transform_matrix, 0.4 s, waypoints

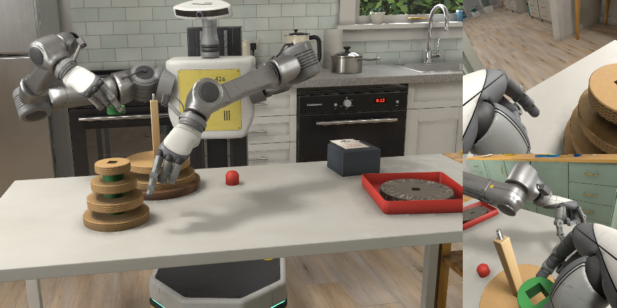R 555 -205 1005, -38 52 -77, 82 57 -2, 28, tips 13 19 134, 16 78 136, 7 49 68, -11 46 60. L 818 -43 872, -4 -40 -92, -100 7 1, 52, tips 11 -5 134, 16 -98 135, 7 -47 80, -11 -43 71. Base. Camera 1947 223 1240, -96 -8 -25, -8 100 -2
right matrix: -0.426 0.823 -0.376 0.555 0.641 0.567 0.517 -0.205 0.639 -0.020 -0.769 1.005; gripper: 0.028; thumb: 0.013 0.019 0.134; index: 0.016 0.078 0.136; middle: 0.007 0.049 0.068; ring: -0.011 0.046 0.060
left matrix: -0.066 -0.997 -0.037 0.818 -0.915 0.075 -0.396 -0.043 0.397 0.008 -0.918 0.872; gripper: 0.052; thumb: 0.011 -0.005 0.134; index: 0.016 -0.098 0.135; middle: 0.007 -0.047 0.080; ring: -0.011 -0.043 0.071
base: 0.000 0.000 0.000

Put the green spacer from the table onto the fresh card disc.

right matrix: -0.574 0.657 -0.489 0.562 0.512 0.753 0.413 -0.139 0.639 -0.013 -0.769 1.074; gripper: 0.012; thumb: 0.013 0.026 0.133; index: 0.017 0.072 0.135; middle: 0.007 0.048 0.069; ring: -0.011 0.046 0.061
left matrix: -0.055 -0.998 -0.032 0.817 -0.916 0.063 -0.395 -0.042 0.396 0.007 -0.918 0.873; gripper: 0.051; thumb: 0.011 -0.004 0.134
base: 0.000 0.000 -0.001
